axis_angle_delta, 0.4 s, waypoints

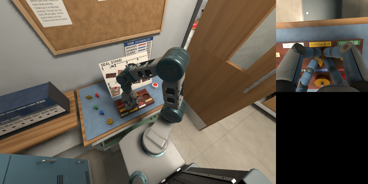R 345 20 68, -19 -4 -98, 72 68 -17, 15, tips 0 -15 154, 18 0 153, 0 19 156, -28 0 158. Base. Head -26 52. Camera 7 130 693, 55 -27 -79, -44 -90 0

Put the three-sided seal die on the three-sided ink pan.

position: 0.0 0.0 -0.4; rotation: -0.16 -0.89 -0.44 0.1; gripper: 1.7; thumb: 0.0 -0.3 0.0; index: 0.2 0.0 0.0; middle: 0.0 0.2 0.0; ring: -0.2 0.0 0.0
base: 0.0 0.0 0.0
